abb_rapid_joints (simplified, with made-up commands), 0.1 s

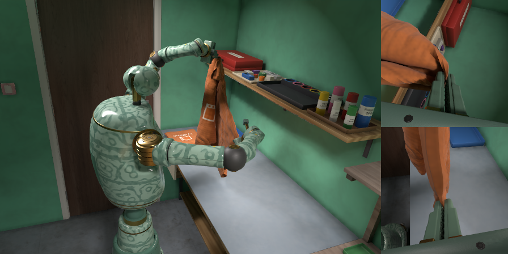R joints 98 39 -101 89 -61 47 -76, 538 -59 423, 17 77 -62, 97 -3 22, 3. L joints 142 33 -99 92 105 -130 34, 520 276 806, 76 57 -31, 25 19 95, 4. Torso joints 481. Base. Camera -181 -1191 1107, 33 85 -42, 94 -34 5
T_ROB_R: MoveAbsJ [98.4,38.9,-101.3,88.7,-61.5,46.9,-76.0], v10, fine, tool0;
T_ROB_R: g_MoveTo 2.7;
T_ROB_L: MoveAbsJ [141.6,33.1,-98.6,92.3,105.0,-130.1,34.1], v10, fine, tool0;
T_ROB_L: g_MoveTo 4.0;
Set_torso [480.8];
Set_base [0.0,0.0,0.0];

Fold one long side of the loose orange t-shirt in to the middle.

T_ROB_R: MoveAbsJ [105.6,42.4,-104.5,92.7,-67.0,48.8,-72.8], v300, fine, tool0;
T_ROB_R: g_MoveTo 4.7;
T_ROB_L: MoveAbsJ [140.4,35.5,-96.3,94.6,102.7,-127.3,30.5], v100, fine, tool0;
T_ROB_L: g_MoveTo 5.4;
Set_base [-0.1,0.0,0.0];
